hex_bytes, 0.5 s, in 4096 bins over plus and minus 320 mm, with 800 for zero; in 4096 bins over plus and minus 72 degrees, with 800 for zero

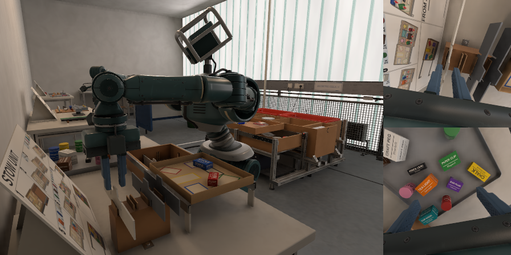R -448 188 1168, 1 100 0, -13 0 99, 110. L -172 229 489, -1 100 0, 84 0 54, 20. Base. Camera 1169, 0 21 98, 100 1 0

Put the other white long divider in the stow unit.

8008008008008008000007FF80089F800800800D0B800800800
